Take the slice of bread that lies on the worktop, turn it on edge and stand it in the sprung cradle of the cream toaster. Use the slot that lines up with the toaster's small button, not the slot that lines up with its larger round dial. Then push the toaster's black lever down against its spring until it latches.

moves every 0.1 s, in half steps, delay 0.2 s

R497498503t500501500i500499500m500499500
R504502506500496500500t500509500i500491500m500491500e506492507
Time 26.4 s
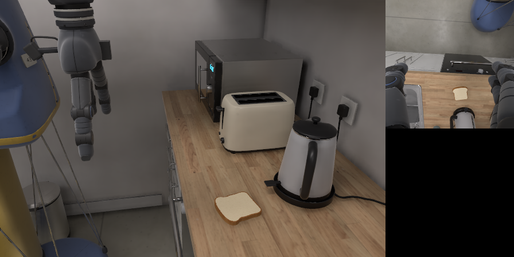C527 R454562378500600501484499599152t500408677i515590678m485590678e356456330

R517510511500490500500t500512500i500488500m500488500e521484512
R535520520500482500500t500511500i500489500m500489500e546490509
R552530528500474500500t500509499i500490499m500490499e569500504
R563538532501468498500t500507500i500489500m500489500
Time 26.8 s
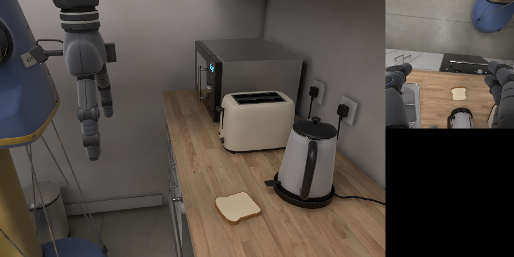C527 R458565380500600501477499597136t500420677i515578679m485578679e361453333

R565540533501466498500t500506500i500489500m500489500
R565540533501466498500t500506500i500489500m500489500
R564538535501464498500t500507500i500489500m500489500
R566538535501464498500t500507500i500489500m500489500
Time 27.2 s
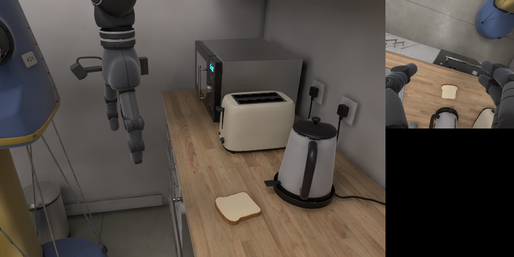C527 R472574386499600500455499589116t500428677i515566678m485566678e380452336

R566538535500466496500t500508500i500489500m500489500
R567540533501466496500t500508500i500489500m500489500
R567538533501466498500t500509500i500488500m500488500
R567540533501464498500t500509500i500488500m500488500
